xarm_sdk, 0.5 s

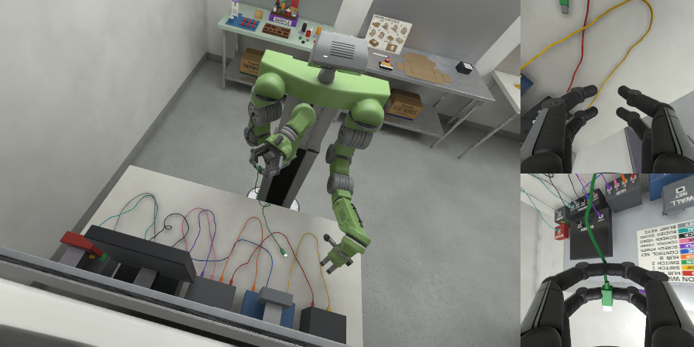R 426 -148 482, 81 -39 -44, 44 90 0, 0, tips 20 -7 128, 18 4 130, -18 11 128, -18 -13 129. L 529 245 134, 3 4 -100, -77 64 0, 28, tips 19 22 146, 18 -22 146, -18 -22 146, -18 22 146. Base. Camera 893 -119 1124, -59 -2 -81, -23 96 14
right.set_servo_cartesian([425.9, -147.6, 482.4, 179.7, 64.1, 153.7])
right.set_gripper_position(0)
right.move_thumb(19.6, -6.9, 128.5)
right.move_index(18.4, 3.8, 130.4)
right.move_middle(-18.4, 11.5, 128.5)
right.move_ring(-18.4, -12.7, 129.4)
left.set_servo_cartesian([529.4, 244.9, 133.7, -180.0, 2.8, -129.8])
left.set_gripper_position(192)
left.move_thumb(18.5, 22.5, 146.2)
left.move_index(18.4, -22.0, 146.2)
left.move_middle(-18.4, -21.9, 146.3)
left.move_ring(-18.4, 22.2, 146.4)
base.move(0.0, 0.0, 0.0)

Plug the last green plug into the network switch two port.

right.set_servo_cartesian([461.8, -230.7, 373.2, 179.8, 55.0, 162.0])
right.move_thumb(18.0, 14.6, 111.4)
right.move_index(18.4, -28.2, 97.5)
right.move_middle(-18.4, -20.0, 101.8)
right.move_ring(-18.4, 20.0, 101.6)
left.set_servo_cartesian([529.0, 179.7, 143.5, -180.1, -0.4, -130.2])
left.move_thumb(18.5, 22.6, 146.2)
left.move_index(18.4, -22.0, 146.4)
left.move_middle(-18.4, -22.2, 146.4)
left.move_ring(-18.4, 22.1, 146.5)
